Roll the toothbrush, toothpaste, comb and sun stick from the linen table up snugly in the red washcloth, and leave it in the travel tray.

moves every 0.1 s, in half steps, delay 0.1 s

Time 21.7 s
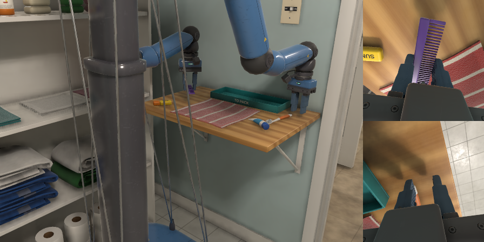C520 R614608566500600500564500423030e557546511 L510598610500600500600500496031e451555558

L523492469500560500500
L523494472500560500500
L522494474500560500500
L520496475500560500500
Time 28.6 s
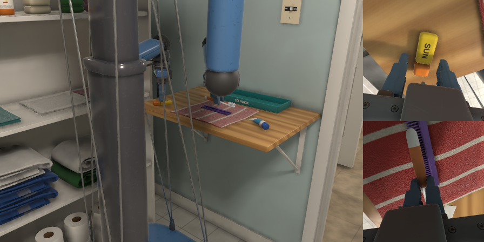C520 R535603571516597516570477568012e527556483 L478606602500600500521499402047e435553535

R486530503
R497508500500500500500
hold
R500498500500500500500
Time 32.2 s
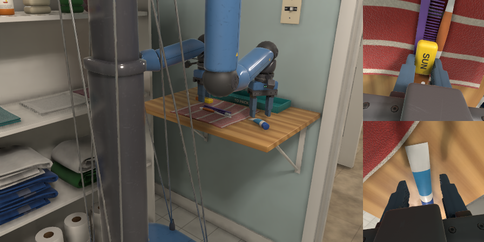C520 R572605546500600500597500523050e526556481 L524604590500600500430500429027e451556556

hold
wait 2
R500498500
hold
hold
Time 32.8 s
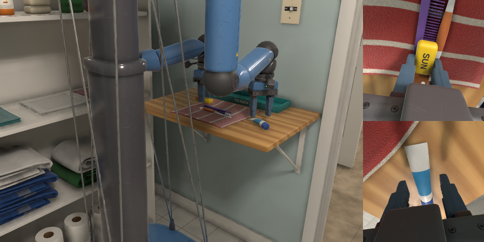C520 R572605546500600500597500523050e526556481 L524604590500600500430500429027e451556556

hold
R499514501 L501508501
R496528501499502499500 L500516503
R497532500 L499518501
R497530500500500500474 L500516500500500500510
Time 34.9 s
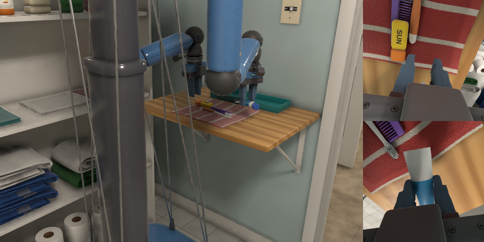C520 R557596559501600499587500550030e529556487 L509597580504600504430506429027e433554549

R428512561501458501500 L441508459504500496500
R435524554501464501500 L458506471
R454536539501478501500 L478504485
R475540524501492501500 L493502496500502500500
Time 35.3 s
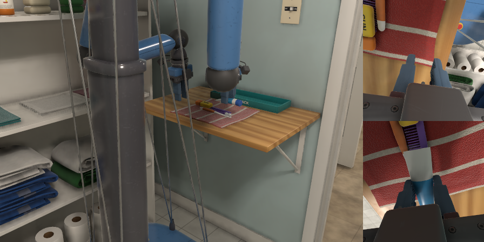C520 R543601570501600499571500570030e529555493 L499598573506600506430509429027e420551546

R490526510
R499508501 L503500500500500500500
R501500499500500500500
hold
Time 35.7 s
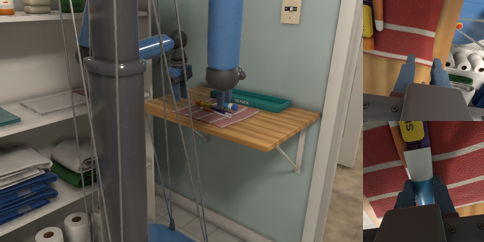C520 R542605571500600500571500571030e529555493 L499598573506600507430509429027e420551546

R500502500
R500508500
R500516497500498500500
R500518497
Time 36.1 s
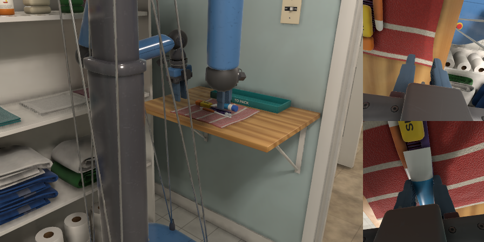C520 R542607571500600500570500571030e529555493 L499598573506600506430509429027e420551546

R500518500500500500510
R500510500500500500506
hold
hold
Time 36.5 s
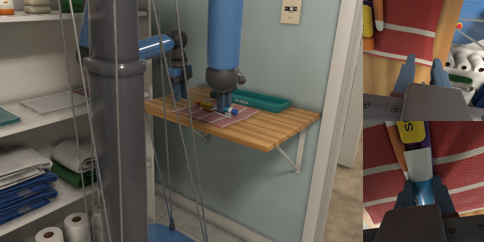C520 R542609571500600500570500572030e529555493 L499598573506600506430509429027e420551546

R500500500
hold
R500496500
R500480500
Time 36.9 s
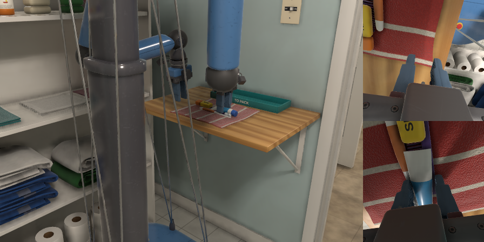C520 R542609571500600500570500572036e529555493 L499598573506600506430509429027e420551546

R497460497
R492450483501500499497
R484452463501500499495
R474466439503500497500
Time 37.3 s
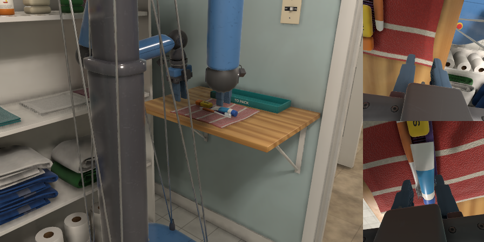C520 R540599567501600501570499572036e528555489 L499598573506600506430509429027e420551546

R466480422504500496500 L499498499
R465494414506500494496
R465506417504500496495
R470508431503500497500
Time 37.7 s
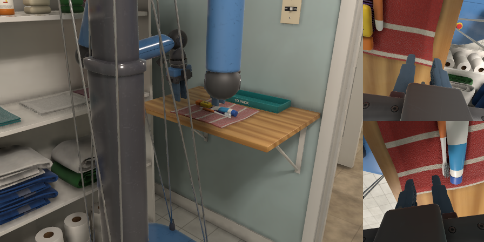C520 R532597549505600505570493571026e527555468 L499598573506600506430509429027e420551546

R480506450503500497500
R489504474
hold
hold
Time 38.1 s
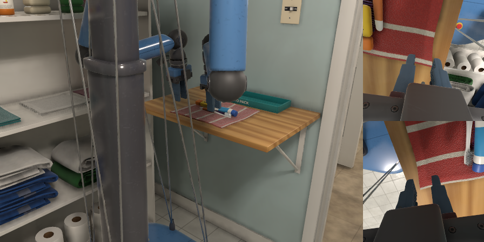C520 R529598542506600506570491571026e528553460 L499598573506600507430509429027e420551546

hold
R493516507 L504516490
R486532514 L509530480500500500497
R486536514 L509536480
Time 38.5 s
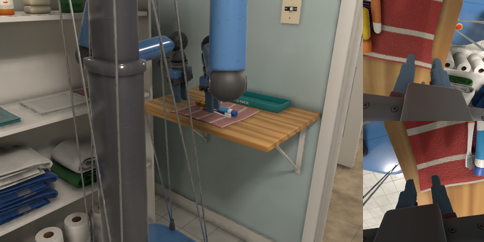C520 R528602544506600506570492571026e529553461 L500601571506600507430509429027e419551547

R490534513 L509536486
R494532508 L504532493
R497530503 L502528496
R499528499 L500528497
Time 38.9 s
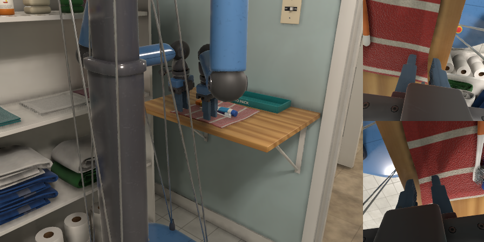C520 R526609546506600506570492571026e529553463 L501609569506600507430509429024e419551549

R500526497 L500526500
R500516500 L500514500
L500504500
hold
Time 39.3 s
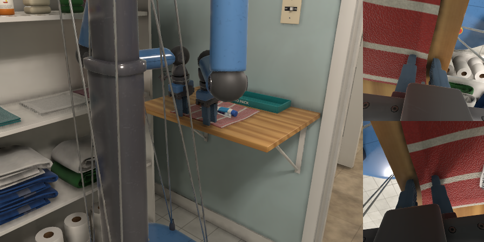C520 R526612546506600506570491571026e529553462 L501612569506600507430509429024e419551549

R500500500499500499474 L500500500500498500476
hold
R500502500
hold
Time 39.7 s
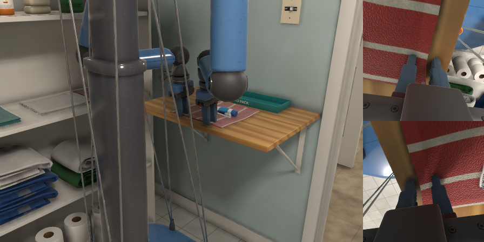C520 R526612546507600506570491571026e529553463 L501612569506600507430509429012e419551549

hold
hold
L496508501
L496508501
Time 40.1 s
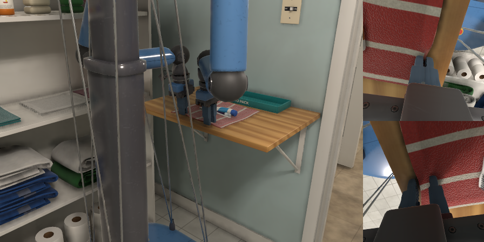C520 R526612546507600506570491571007e529553463 L502611569507600507430510429003e419551549

hold
hold
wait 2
R507488504496500504500 L504486510496500504500
R517466514493500507500 L514464520491500508500
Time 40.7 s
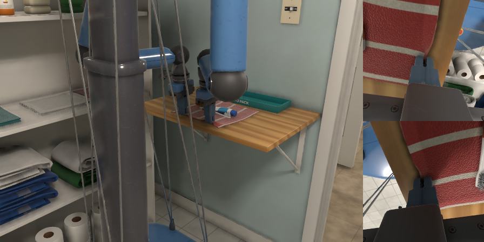C520 R526611546506600506570491571003e529554464 L501611569507600506430509429003e420552548

R526452525490500510500 L525450529491500511500
R533444532489500508500 L535444536493500510500
R539450538490500507500 L543452542491502508500
R543464545493500507500 L549466548493502507500
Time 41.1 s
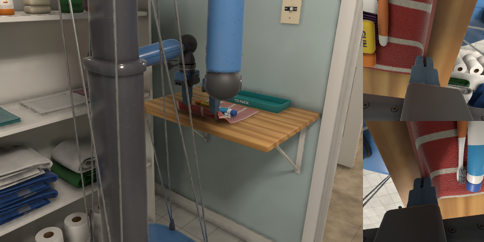C520 R534599553499600498570502571003e527555476 L509599577499600498430498429002e436555550

R547484549493500507500 L550484552494500508500
R550500552493500507500 L551500553494500508500
R550516549494500506500 L551518553494500506500
R547528546494500503500 L548530550494500506500
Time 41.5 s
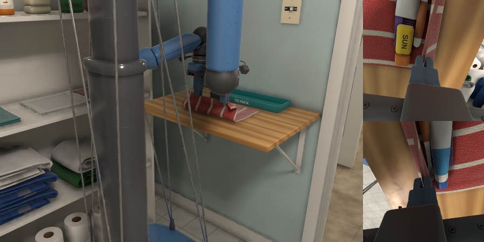C520 R543598563494600494570509571003e530555492 L519598587494600494430492429002e454555558

R539532540496502501500 L542530543
R529526530497502503513 L535524533499500501513
R517514514 L518514519
R506504503 L506504506
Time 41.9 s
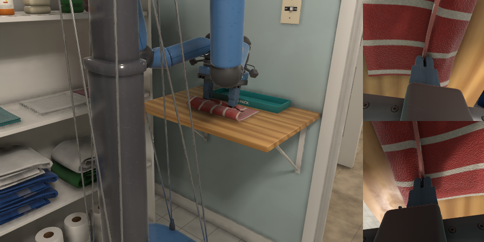C520 R551604571491599491570513570003e533554501 L528604596491599491430488429002e463554563

hold
hold
hold
R501498504501500499509 L501498501500500500509
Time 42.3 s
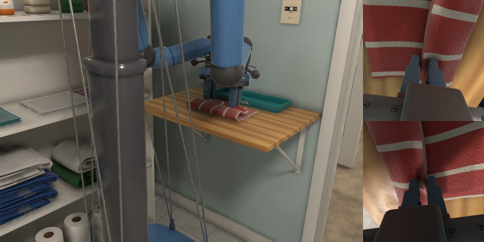C520 R552604571491599491570513570016e533554501 L528604596492599491430488429015e463554563

R517488517503500497500 L512488513501500499500
R533478532504498496500 L526478530504500496500
R556478544504500496500 L536476552504500496500
R571480548503500497500 L540480567503500497500
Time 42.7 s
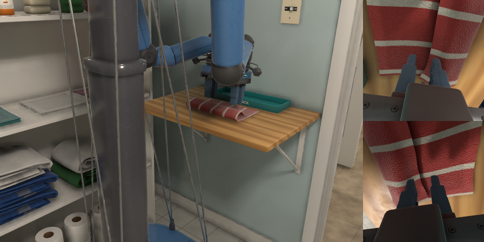C520 R557601576494600493570509571025e536552507 L532601601494600493430491429024e468552567

R570484544 L537484564503500497500
R554490534501500499500 L529490550
R529494516 L515494527
hold
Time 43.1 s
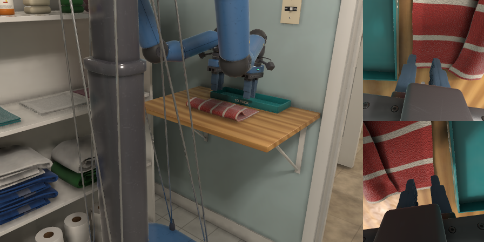C520 R571599585494600494570508571025e542548515 L539598614495600494430492429024e476549573

hold
hold
hold
hold
